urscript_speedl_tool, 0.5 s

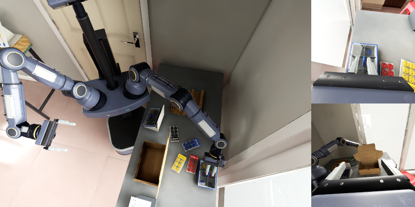R -435 738 254, 98 16 -11, -13 12 -98, 110. L 277 1066 134, -15 76 -63, -97 0 24, 23. Base. Camera 1131, -3 87 50, 100 4 0

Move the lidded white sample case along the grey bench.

speedl(in_tool([0.000, 0.000, -0.001, 0.00, 0.00, 0.00]), a=5) # right
rq_move(0) # right
speedl(in_tool([-0.019, 0.013, -0.136, 0.00, -0.01, -0.01]), a=5) # left
rq_move(44) # left
set_base([0.000, 0.000, 0.000])
